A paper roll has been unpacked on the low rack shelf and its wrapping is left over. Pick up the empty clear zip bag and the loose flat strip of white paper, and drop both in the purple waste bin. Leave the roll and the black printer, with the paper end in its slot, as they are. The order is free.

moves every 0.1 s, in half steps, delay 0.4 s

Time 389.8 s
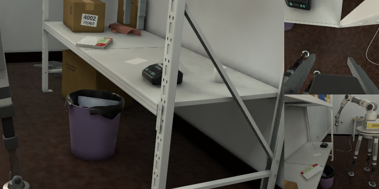C519 R498552558500600500543500410080e448420566

hold
R500504500
R500516500e500516500
R500532500e500532500
R500546500e500546500
R500554500e502552500
R500556500e502554500
R500550500e502550500
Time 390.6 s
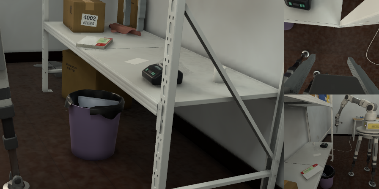C519 R498554558500600500543500410080e448421566

R500546500e500546500
R500544500e500546500
R500546500e500546500
R500544500e500544500
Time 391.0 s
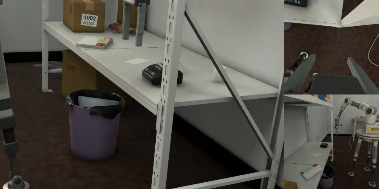C519 R498565558500600500543500410080e448431566

R500540500e498542500
R500530500e496532501
Re496516499
hold
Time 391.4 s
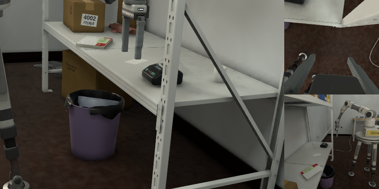C519 R498574558500600500543500410080e448441566

hold
hold
hold
hold
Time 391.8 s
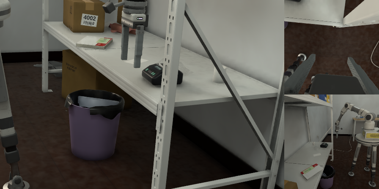C519 R498579558500600500543500410080e447447566

R494502523502498498500
R485502550505494495495
R478502581505490493500
R473504597508488491496
R473506609510488490500
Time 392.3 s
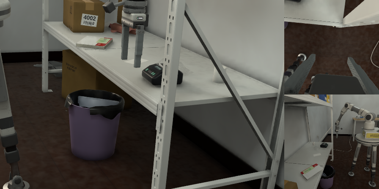C519 R498579558500600500543500410080e447447566

R473506607510488490497
R479508610508488491500
R483508611508488491497
R489510612510488492500
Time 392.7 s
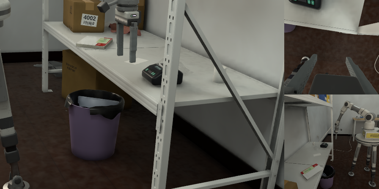C519 R494580575506600505550502413071e446444571

R493512612510488490497
R497514613510488490500
R501514612510486490496
R507516613510486490500
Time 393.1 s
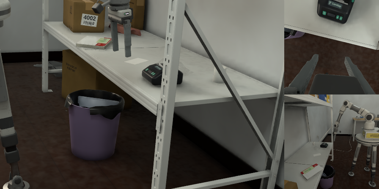C519 R490581598512599511557503418065e446442579

R511516612510486490497
R515518610510486490500
R520518607510486490497
R524520610510488490500
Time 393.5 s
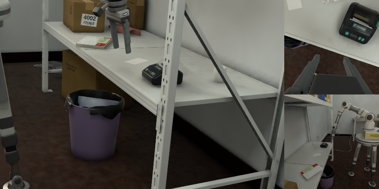C519 R491584620517597519565503424058e447445589

R526520610510488490497
R526520608508488489500
R526520606508488489497
R528520608510488490500
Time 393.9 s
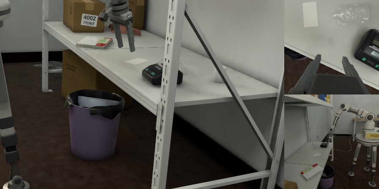C519 R494588643522594527572503431052e449452598

R527520604510488490500
R521516589508490491500
R515512567505492493500
R510506534
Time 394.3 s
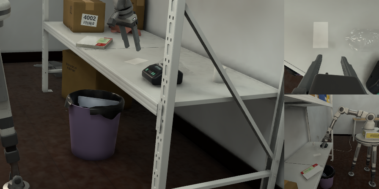C519 R500592665526590534578502437046e449462609

R504502513502500498497
R502500502500500498497
hold
R500500500500500500500
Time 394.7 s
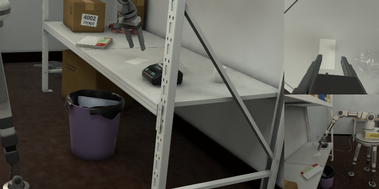C519 R505595681528587540582500442046e449473617

hold
hold
hold
R496530513500498500500
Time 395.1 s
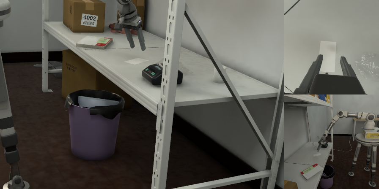C519 R505595682529587541582500442043e448474618

R492558525500496500500
R490570523500496500500
R498556512
R499538504
R500518502500500500485
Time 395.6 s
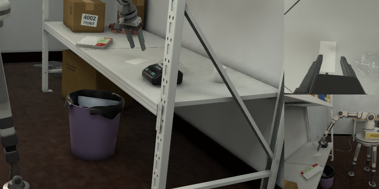C519 R505596683529587541582500442043e448476618

R498506500
R496506499500500500490
R494506497500500500490
R494506497500500502490
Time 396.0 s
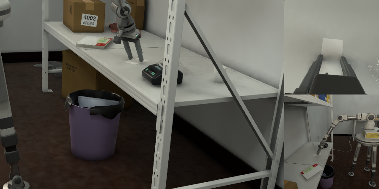C519 R504608686528587541583500444043e448488620

R494506497500500502491
R494506497498500502492
R492506497498500500495
R492502497500500500495
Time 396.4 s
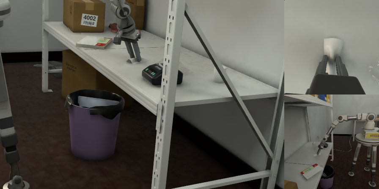C519 R504608686529586542583500444019e448488620

R492484497
R490462496
R478440498
R462438496
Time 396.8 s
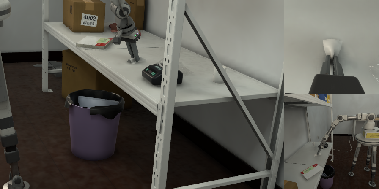C519 R503608686529586541583499444004e447487620

R446446495
R443462492
R458480495
hold
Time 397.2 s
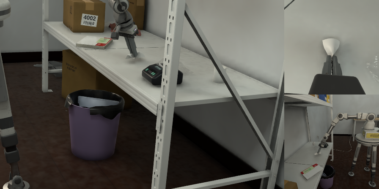C519 R501602685529586542583500444002e448479620

hold
hold
hold
R477500490500504502500
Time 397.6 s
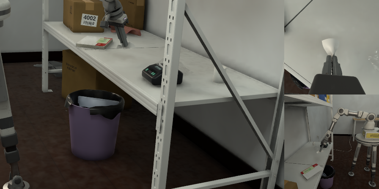C519 R490593684529586542583500444002e445466621

R450500481500510502500
R420498470500516500500
R405498461500518500500e471456527
R394496455500520500500e471460525
R394498453498522500500e471470529
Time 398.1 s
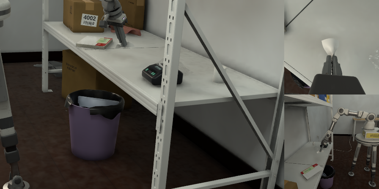C519 R489593684528587541582500443002e445465622

R394506457498524500500
R398520458500526500500
R409546464500520500500
R426572471500514500500
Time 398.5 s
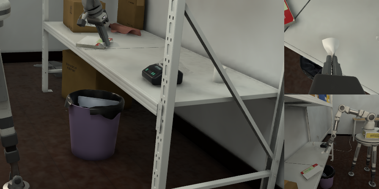C519 R471593677533586538575501433002e440457627

R452596486
R476610496
R495616503
R506614511
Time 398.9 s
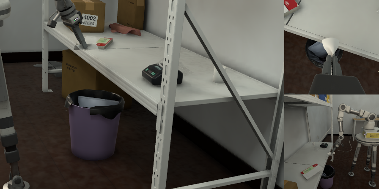C519 R450597669539586532563500422002e435458634

R523608522
R537602533
R549594543
R551590545
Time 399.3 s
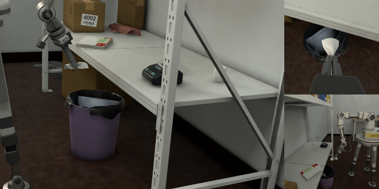C519 R444618667540586530560500420002e436480639

R546588536e475594492
R536586525e472594487
R524572514e472580485
R514554511e473562489
